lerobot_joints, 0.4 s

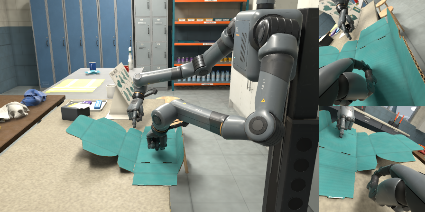R joints 27 40 -21 59 92 -73 -69, 558 -301 795, -15 19 -97, 44 89 11, 0, tips 35 78 95, 30 110 121, 6 40 64, -13 37 59. L joints 7 30 -41 108 41 -61 -25, 440 61 795, -2 4 -100, -38 92 5, 0, tips 35 -77 95, 30 -110 121, 6 -40 64, -13 -38 59. Torso joints 733. Base. Camera 408 1140 1325, 3 -96 -29, -100 -3 0
{"right_j1.pos": 27.3, "right_j2.pos": 39.5, "right_j3.pos": -20.6, "right_j4.pos": 59.4, "right_j5.pos": 91.8, "right_j6.pos": -73.0, "right_j7.pos": -69.0, "right_grip.pos": 0, "right_thumb_x.pos": 35.3, "right_thumb_y.pos": 77.5, "right_thumb_z.pos": 94.7, "right_index_x.pos": 29.5, "right_index_y.pos": 109.8, "right_index_z.pos": 120.6, "right_middle_x.pos": 5.6, "right_middle_y.pos": 40.3, "right_middle_z.pos": 64.5, "right_ring_x.pos": -13.0, "right_ring_y.pos": 37.4, "right_ring_z.pos": 59.4, "left_j1.pos": 7.0, "left_j2.pos": 30.1, "left_j3.pos": -40.6, "left_j4.pos": 108.1, "left_j5.pos": 41.2, "left_j6.pos": -61.0, "left_j7.pos": -25.2, "left_grip.pos": 0, "left_thumb_x.pos": 34.9, "left_thumb_y.pos": -76.9, "left_thumb_z.pos": 94.5, "left_index_x.pos": 29.5, "left_index_y.pos": -109.7, "left_index_z.pos": 120.5, "left_middle_x.pos": 5.6, "left_middle_y.pos": -40.4, "left_middle_z.pos": 64.4, "left_ring_x.pos": -13.0, "left_ring_y.pos": -37.8, "left_ring_z.pos": 59.2, "t1.pos": 733.4, "forward.pos": 0.0, "left.pos": 0.0, "turn_left.pos": 0.0}

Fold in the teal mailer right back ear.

{"right_j1.pos": 26.7, "right_j2.pos": 37.1, "right_j3.pos": -22.4, "right_j4.pos": 63.6, "right_j5.pos": 88.6, "right_j6.pos": -69.9, "right_j7.pos": -62.9, "right_grip.pos": 0, "right_thumb_x.pos": 36.0, "right_thumb_y.pos": 77.2, "right_thumb_z.pos": 95.0, "right_index_x.pos": 29.6, "right_index_y.pos": 109.7, "right_index_z.pos": 120.6, "right_middle_x.pos": 5.6, "right_middle_y.pos": 40.3, "right_middle_z.pos": 64.2, "right_ring_x.pos": -12.8, "right_ring_y.pos": 37.1, "right_ring_z.pos": 59.4, "left_j1.pos": 7.7, "left_j2.pos": 29.6, "left_j3.pos": -41.5, "left_j4.pos": 106.9, "left_j5.pos": 39.8, "left_j6.pos": -62.1, "left_j7.pos": -24.3, "left_grip.pos": 0, "left_thumb_x.pos": 34.9, "left_thumb_y.pos": -76.7, "left_thumb_z.pos": 94.6, "left_index_x.pos": 29.5, "left_index_y.pos": -105.5, "left_index_z.pos": 122.1, "left_middle_x.pos": 5.6, "left_middle_y.pos": -40.4, "left_middle_z.pos": 64.2, "left_ring_x.pos": -12.8, "left_ring_y.pos": -37.5, "left_ring_z.pos": 59.7, "t1.pos": 732.9, "forward.pos": 0.0, "left.pos": 0.0, "turn_left.pos": 0.0}
